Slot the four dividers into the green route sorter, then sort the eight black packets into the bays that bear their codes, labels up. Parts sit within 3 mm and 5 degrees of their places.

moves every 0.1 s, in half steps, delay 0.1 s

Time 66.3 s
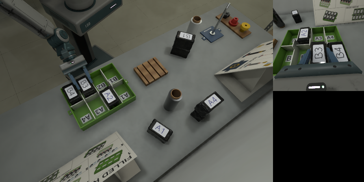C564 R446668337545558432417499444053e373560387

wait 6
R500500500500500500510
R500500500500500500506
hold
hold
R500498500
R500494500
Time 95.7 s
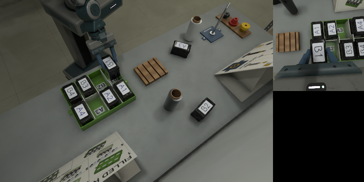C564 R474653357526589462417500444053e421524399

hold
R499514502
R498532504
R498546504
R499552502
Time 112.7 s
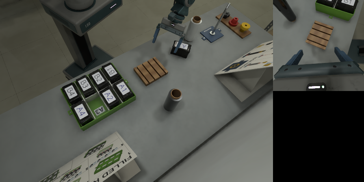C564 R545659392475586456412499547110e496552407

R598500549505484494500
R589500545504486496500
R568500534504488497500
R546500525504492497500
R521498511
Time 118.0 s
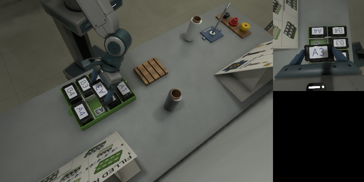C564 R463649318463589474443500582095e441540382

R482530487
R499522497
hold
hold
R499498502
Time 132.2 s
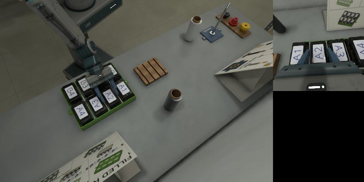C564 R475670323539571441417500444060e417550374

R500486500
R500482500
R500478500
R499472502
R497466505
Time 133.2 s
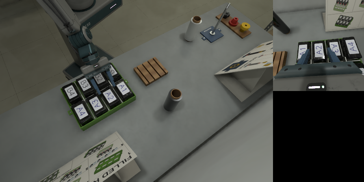C564 R471659330537574444416500445060e416538384

R455502571514502507500e499468538
R459504564512502508500
R471514544
R486522520504500502500
R496520507
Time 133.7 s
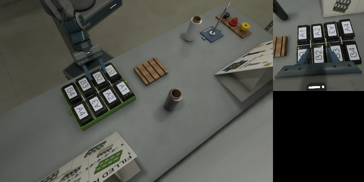C564 R461660347531581450416499446060e415531391

R499508502502500501500
hold
hold
R501500498
R501504498
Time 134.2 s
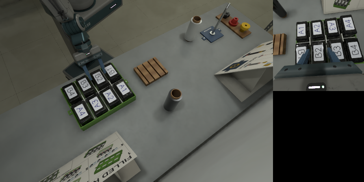C564 R460663347531582452416500446060e414533389

R501508498500502500500
R501510498
R501510498500502500500
R500510500
R500512500
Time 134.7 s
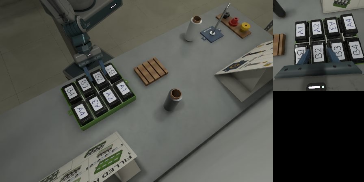C564 R460665347530582451415500447060e415534387

R500512500
R500510500
R500510500
R500510500
R500510500
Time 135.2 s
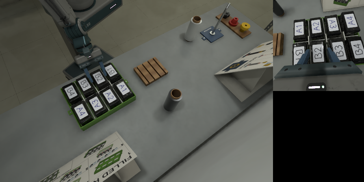C564 R460668347530582451415500448060e415537384

R500508500
R502506501
hold
R500500500
hold
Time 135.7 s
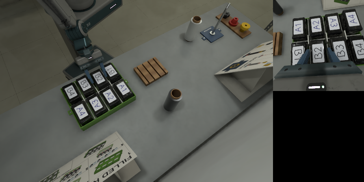C564 R460669347530582451415500448060e415539383

R500500500500500500481
hold
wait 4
R499496502
R499492502
R498492499500498500500
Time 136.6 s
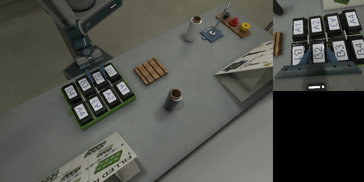C564 R460669347530582451415500448053e415538383

R498496499500496500500
R498500499500494500500
R500502500
R500504500
R500506500
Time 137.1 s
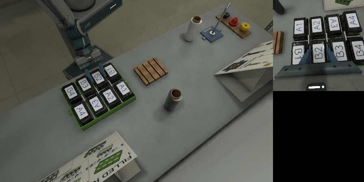C564 R460669347532582452417500445053e413538384

hold
R499502502
hold
hold
R500500500500500500510
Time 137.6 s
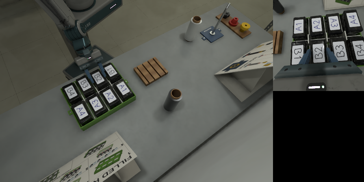C564 R460669347532582452417500445053e413539383

R500500500500500500507
hold
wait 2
R500496500
R500492500
R500486500
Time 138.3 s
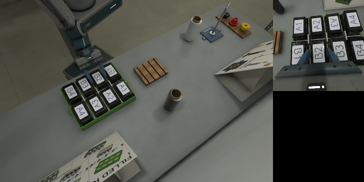C564 R460669347532582452417500445060e413538384

R500482500
R500476500
R500472500
R501462498
R500454500
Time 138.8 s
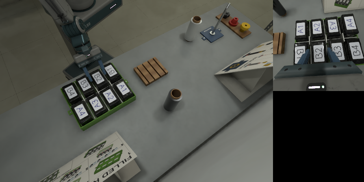C564 R460664347531582452417500445060e413534388

R496442500
R491430500500500500520
R487422500
R487422500e477458580
R491438500e478470565
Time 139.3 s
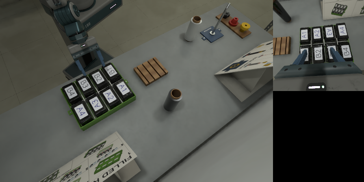C564 R458648347531582452416500445080e413522405

R492456498e488482546
R498478499e495490524
R500492500e496496507
Re498500499
hold
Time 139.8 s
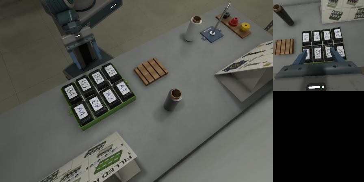C564 R457638347531582452416499445080e410517415

hold
hold
hold
hold
hold
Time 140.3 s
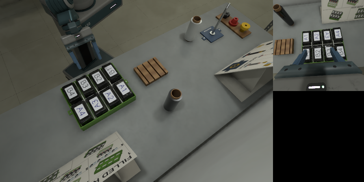C564 R457638347531582452417500445080e410517415

hold
hold
hold
hold
hold
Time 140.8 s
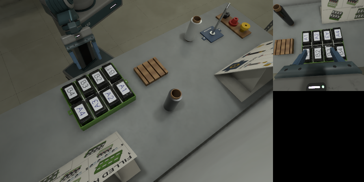C564 R457638347531582452417500445080e410517415

done
